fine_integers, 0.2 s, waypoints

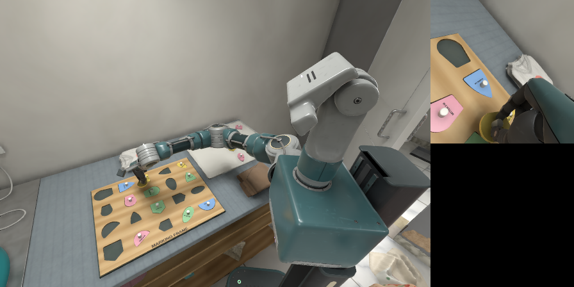R 619 -256 77, -2 -1 -100, 80 -60 -1, 2, tips 15 35 125, 16 58 126, 7 45 65, -10 42 57, -22 41 53. Base. Camera 246 315 735, 6 -80 -60, -100 -9 2
61931,-25573,7660,-28082,-13994,354,163,1507,3471,12459,1569,5798,12608,654,4471,6480,-1044,4201,5748,-2180,4113,5257,0,0,0

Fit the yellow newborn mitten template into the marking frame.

65685,-21179,7372,-27211,-15702,244,8,1532,4305,12227,1710,5077,12341,649,4473,6510,-1061,4222,5717,-2118,4025,5331,-10,-14,-7
